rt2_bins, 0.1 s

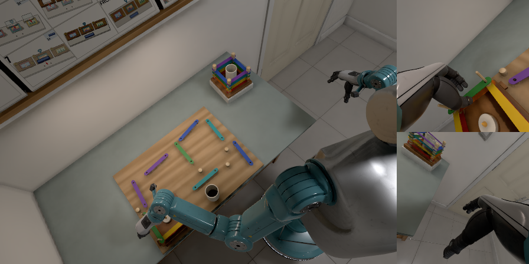R 414 -227 169, 0 0 -100, 100 0 0, 96, tips 15 -12 123, 21 106 124, 4 106 125. L 156 727 92, -2 4 -100, 37 -93 -5, 26, tips 15 -27 124, 21 -67 126, 4 -68 125. Base. Camera -4 452 1070, 45 -4 -89, -31 -94 -12

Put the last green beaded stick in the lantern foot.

0 128 128 128 128 128 128 0 128 128 128 128 128 128 128 128 128 134 127 141 128 128 128 169 128 128 128 128 128 128 128 128 128 128 128 128
